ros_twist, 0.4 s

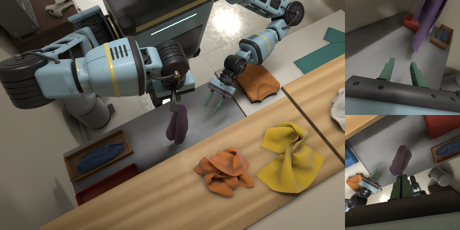R 335 -116 423, 3 -1 -100, -21 -98 0, 2. L 327 54 170, 39 -75 -53, -89 -46 0, 40. Base. Camera 610 -234 1045, -35 13 -93, 47 88 -6

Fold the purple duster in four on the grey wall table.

right_twist: {linear: {x: 0.002, y: 0.006, z: -0.005}, angular: {x: 0.03, y: 0.05, z: -0.47}}
right_gripper: {position: 0.003}
left_twist: {linear: {x: -0.015, y: -0.043, z: 0.018}, angular: {x: -0.28, y: -0.14, z: 0.00}}
left_gripper: {position: 0.040}
cmd_vel: {linear: {x: 0.000, y: 0.000}, angular: {z: 0.000}}
